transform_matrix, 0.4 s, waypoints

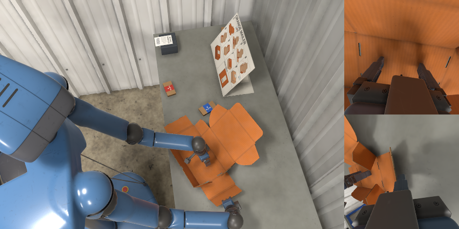R 560 -347 829, 28 49 -83, 3 -86 -50, 0. L 576 -72 797, 16 0 -99, 0 -100 0, 94. Base. Camera 238 -561 2404, 17 44 -88, 88 -47 -6
right matrix: 0.960 0.031 0.278 0.560 -0.114 -0.864 0.491 -0.347 0.255 -0.503 -0.826 0.829; gripper: 0.000
left matrix: 0.987 0.003 0.159 0.576 0.002 -1.000 0.004 -0.072 0.159 -0.003 -0.987 0.797; gripper: 0.094
base: 0.000 0.000 0.000

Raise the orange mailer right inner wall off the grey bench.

right matrix: 0.963 0.025 0.267 0.561 -0.155 -0.761 0.630 -0.328 0.219 -0.648 -0.730 0.817
left matrix: 0.988 -0.003 0.155 0.574 -0.006 -1.000 0.020 -0.068 0.155 -0.020 -0.988 0.786
base: 0.000 0.000 -0.001
